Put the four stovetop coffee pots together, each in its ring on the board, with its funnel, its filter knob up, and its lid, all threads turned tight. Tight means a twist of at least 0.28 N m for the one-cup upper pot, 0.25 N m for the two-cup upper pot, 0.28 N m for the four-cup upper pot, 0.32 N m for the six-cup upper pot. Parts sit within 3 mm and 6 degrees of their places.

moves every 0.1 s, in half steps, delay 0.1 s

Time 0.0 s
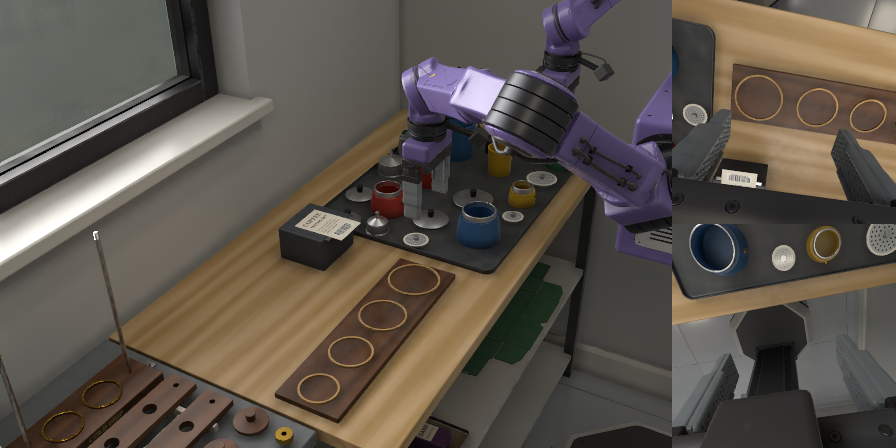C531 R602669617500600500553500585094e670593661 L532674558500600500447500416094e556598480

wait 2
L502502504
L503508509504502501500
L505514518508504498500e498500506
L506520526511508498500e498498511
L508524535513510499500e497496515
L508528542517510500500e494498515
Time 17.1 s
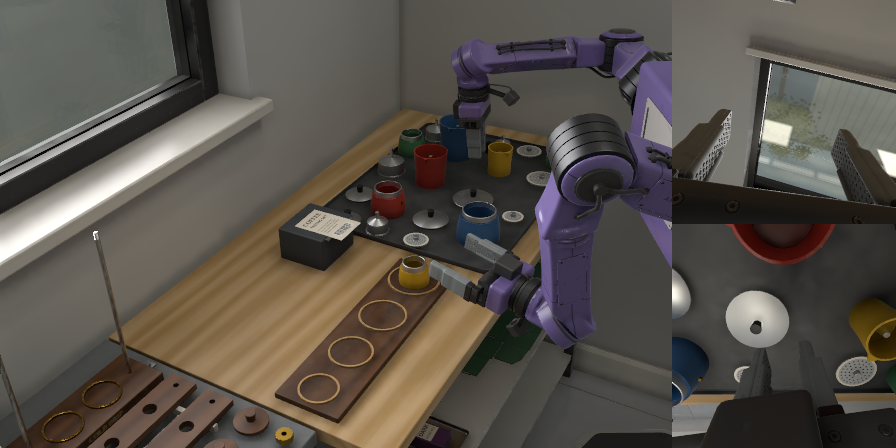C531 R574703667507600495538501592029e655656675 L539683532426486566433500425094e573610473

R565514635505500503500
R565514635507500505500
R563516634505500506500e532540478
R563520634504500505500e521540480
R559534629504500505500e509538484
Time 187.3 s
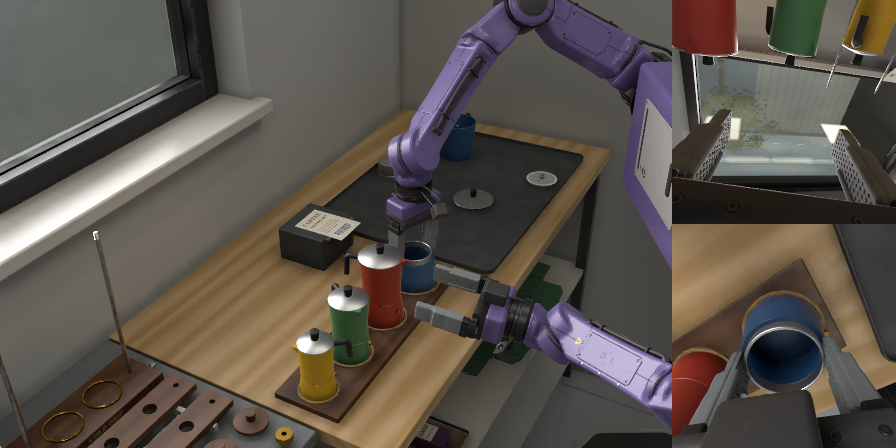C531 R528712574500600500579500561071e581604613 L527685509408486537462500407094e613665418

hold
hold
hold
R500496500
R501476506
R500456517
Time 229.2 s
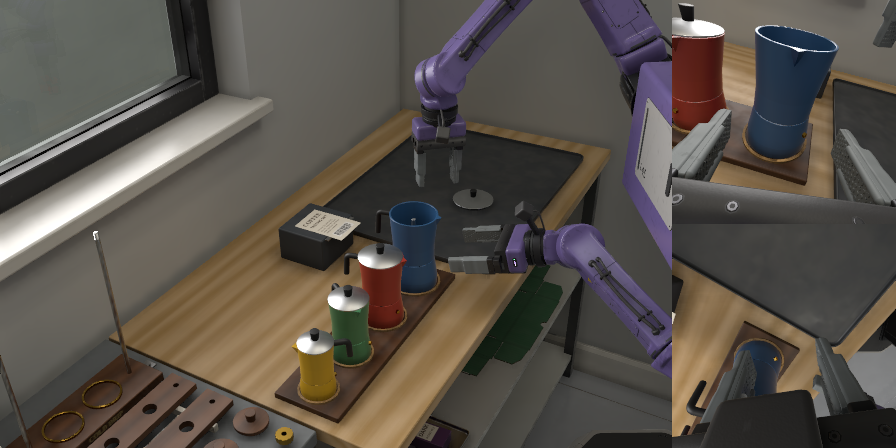C531 R545689607499600499599501515054e608584632 L549701565410523537538500593094e641714477

R566556626 L507488497
R566560623e542518566
R564564622e537522562
R562570618e532528559
R561578615501502498500e524532553
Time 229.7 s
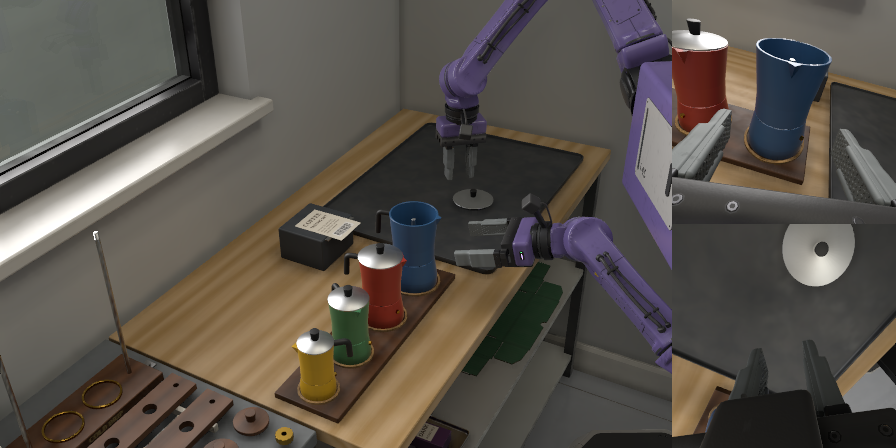C531 R558701632500600499599500514035e616587645 L550700565410523537537500593094e642714477

R559584611e516538550
R548570589e510532538
R528540551e504518522
R511514520
hold
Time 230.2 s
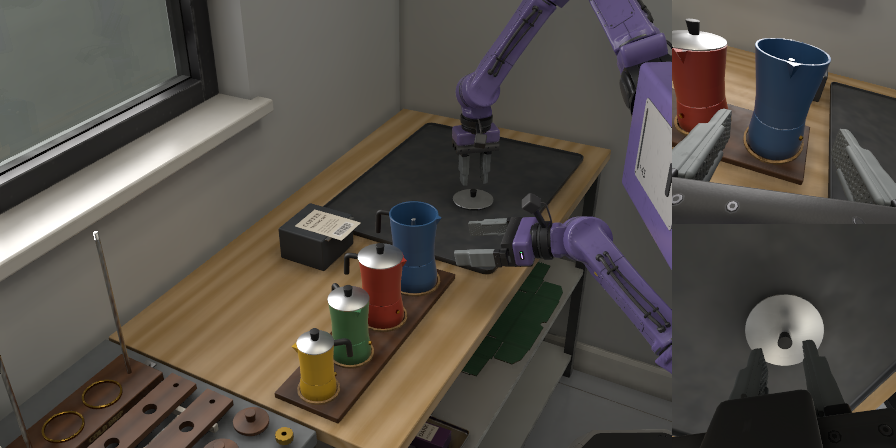C531 R569716652500600499599500513035e620595656 L550700565410523536537500593094e642715477

hold
hold
R501514503
R500528500
R500538500
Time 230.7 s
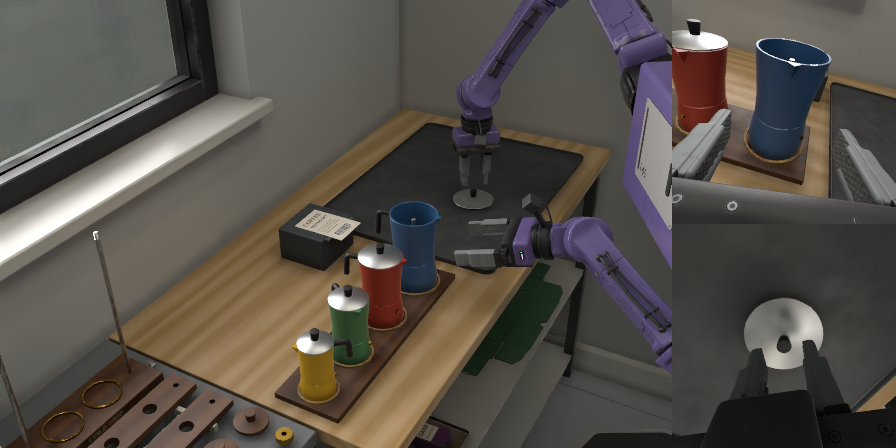C531 R569717652500600500599500514035e619595656 L550700565410523536537500593094e642715477

R500538500
R500528500
R500516500
hold
R500502500502500501465
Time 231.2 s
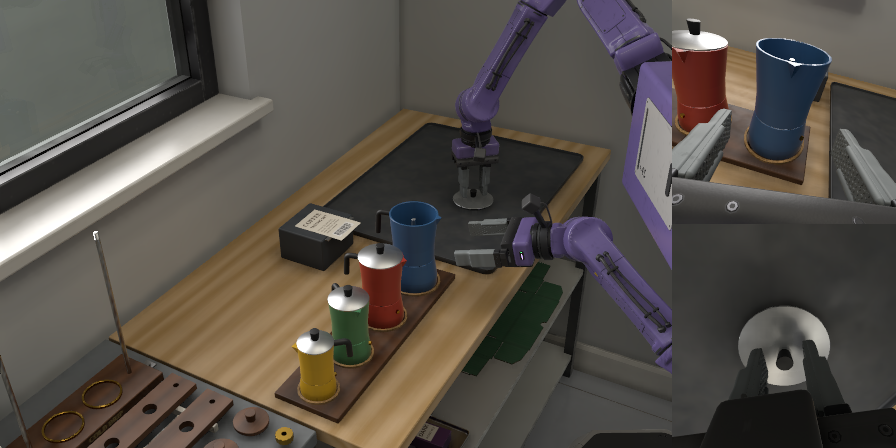C531 R569724652500600500599500513035e614598656 L550700565410523536537500593094e642715477

hold
hold
hold
R500496500
R499484497e517496504
R495468489500498500500e524486500
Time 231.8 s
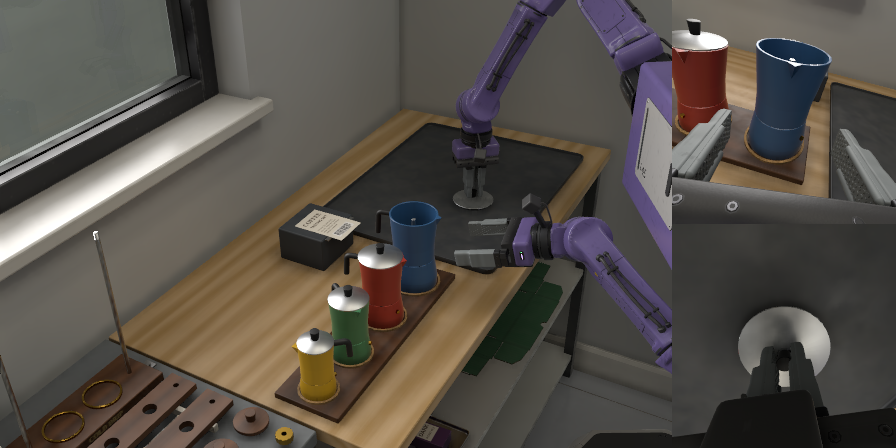C531 R569724652500600500599500513014e614598656 L550700565410523536537500593094e642715477

R486450471500494500500
R473438447500490500500
R462428425500486500500
R453422409498484499500e497470466
R451420403498482499500e494474467
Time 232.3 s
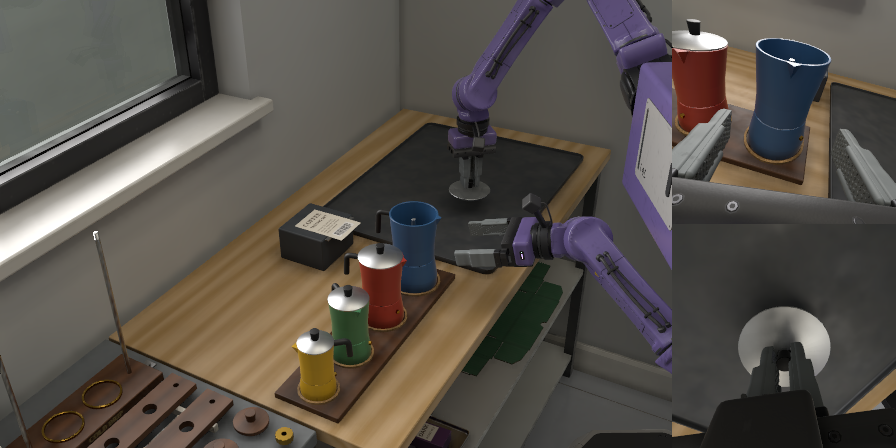C531 R563711641500600501598500520014e617591650 L550700565410523536537500593094e642715477

R447420400498480499500e489478466
R447422398500480500500e483480464
R445424396500480500500
R445426394497480501500
R445430394497480501500
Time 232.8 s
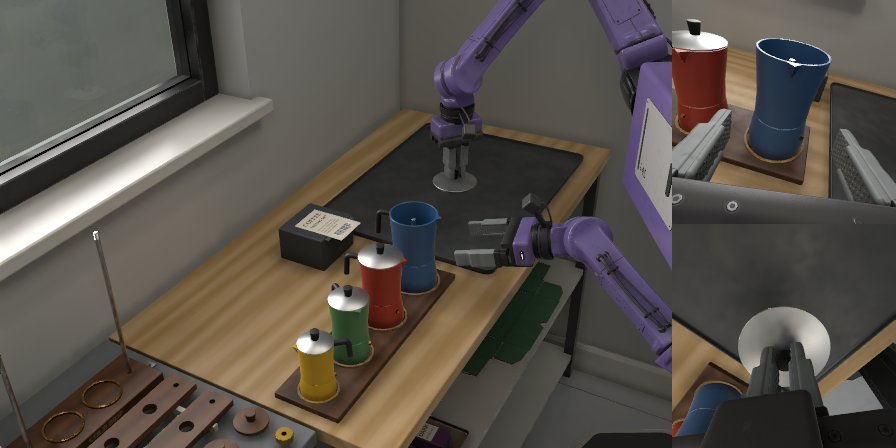C531 R551692618500600501594500535014e612586640 L550700565410523536537500593094e642715477

R443436393497480501500e462494449
R444444391500478500500e454500447
R440460386500478500500e446508441
R438476382499478502500
R438492379497476501500
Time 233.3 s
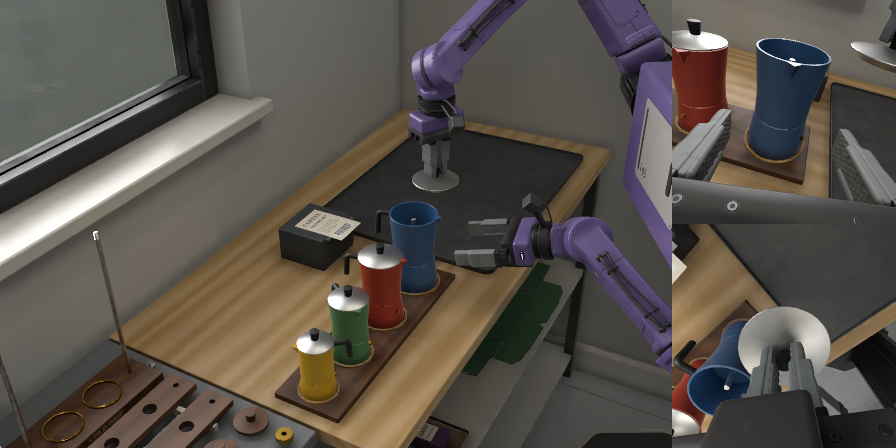C531 R538679592501600501586499551014e601586626 L550700565410523536537500593094e642715477

R440498386497478501500
R460500421499484502500
R479500464
R495500494
hold
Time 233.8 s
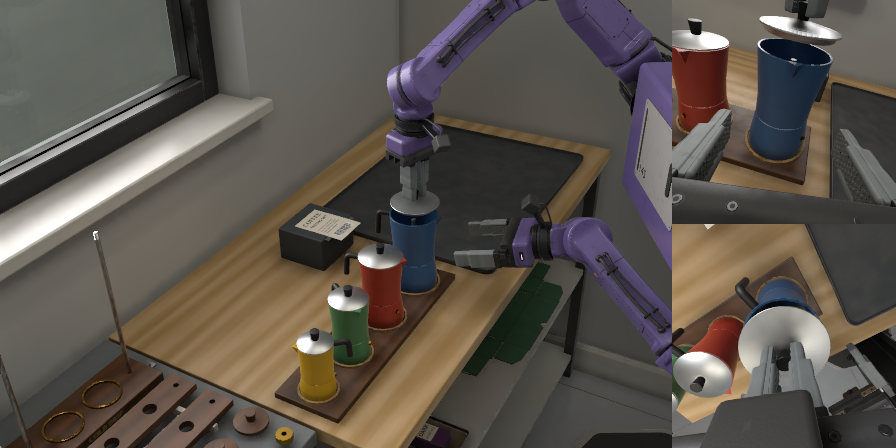C531 R528679574501600500579499561014e593590615 L550700565410523536537500593094e642715477

R501500503
R500502500
R500516500e491508506
R499530502
R499532502
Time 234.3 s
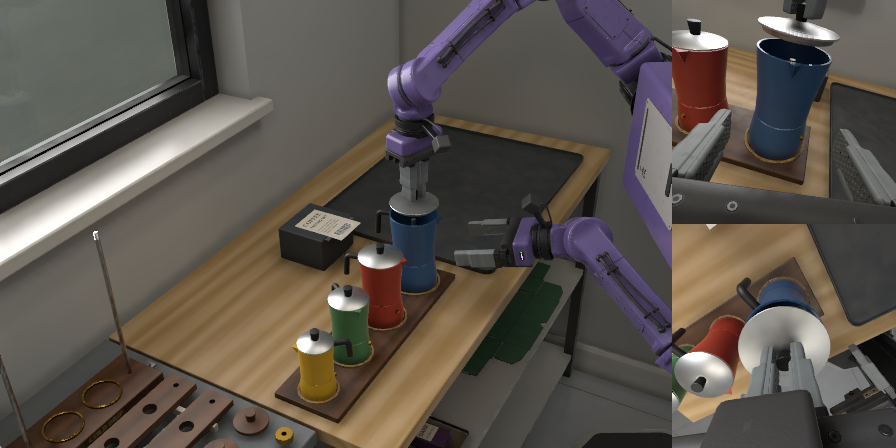C531 R528680574500600500579500561014e592590616 L550700565410523536537500593094e642715477

R499524502
R500514500
hold
hold
R500502500500500500521
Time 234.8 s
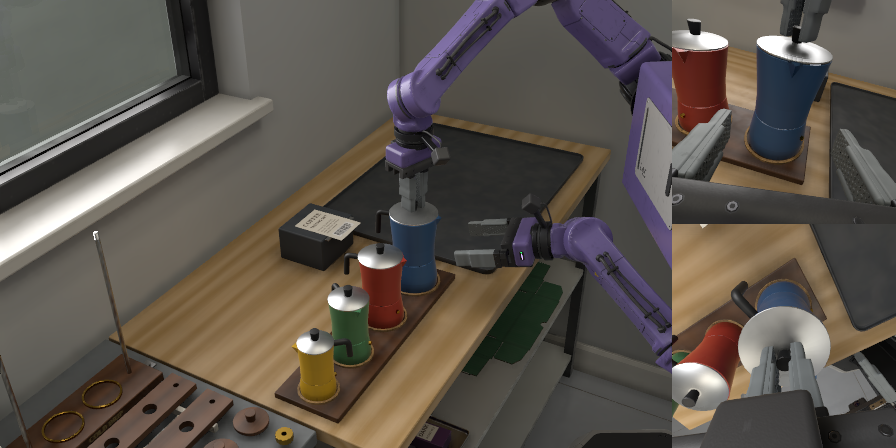C531 R528685574500600500579500561014e590592616 L550700565410523536537500593094e642714477

hold
R500500500
hold
R502496501
R501478503
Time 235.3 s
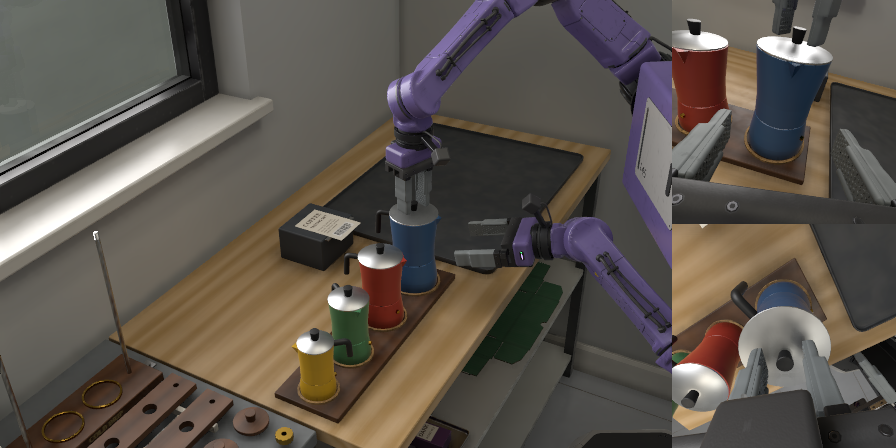C531 R528685574500600500579500561035e590592616 L550700565410523536537500593094e642714477

R500460510500500500540
R501450534500500500540
R503454563500500500540
R503462594500500500519e533492564
R503470616e535498575
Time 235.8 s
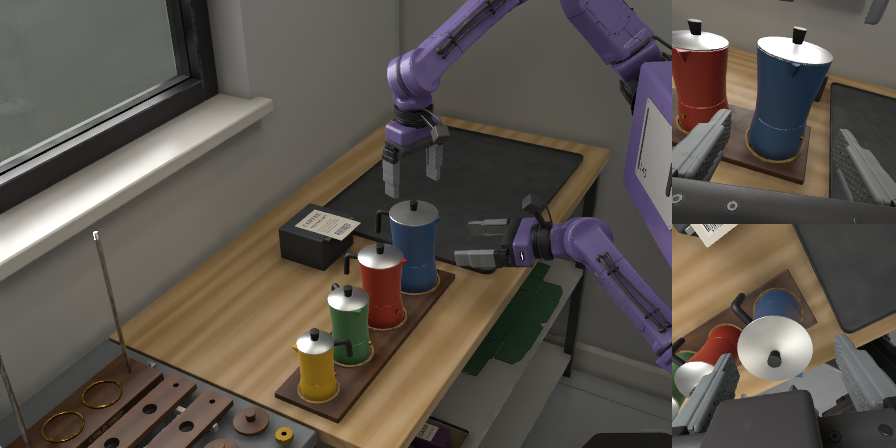C531 R528675584499600500579500561094e596588623 L550700565410523537537500593094e642714477

R505480627e536504578
R505488623e534506567
R504496583e521506544
hold
R500500507
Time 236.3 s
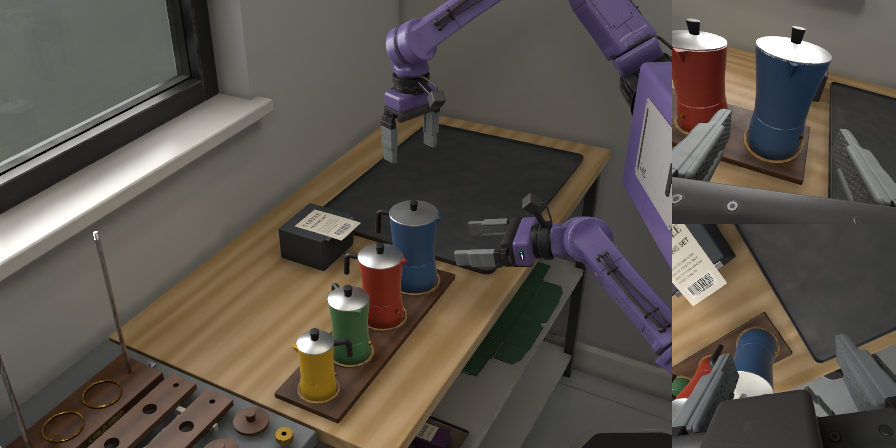C531 R529672606500600499579501561094e602589636 L550700565410523536537500593094e642715477

hold
hold
hold
hold
hold
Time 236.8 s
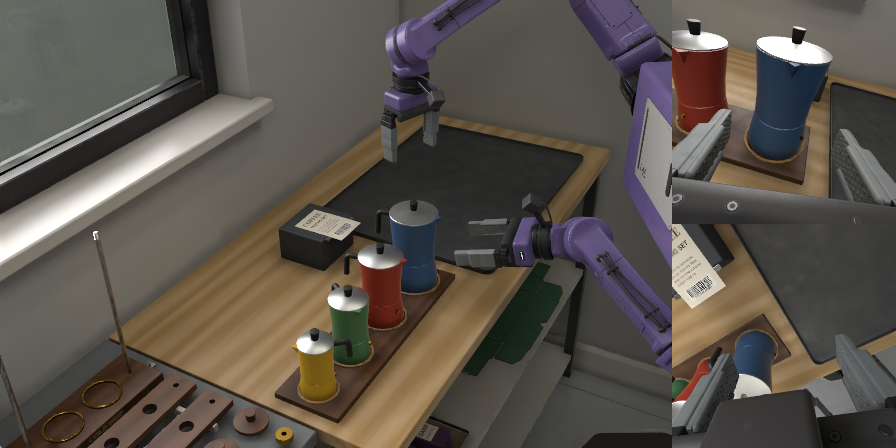C531 R529672607500600500579500561094e603589636 L550700565410523536537500593094e642715477

hold
hold
hold
hold
hold
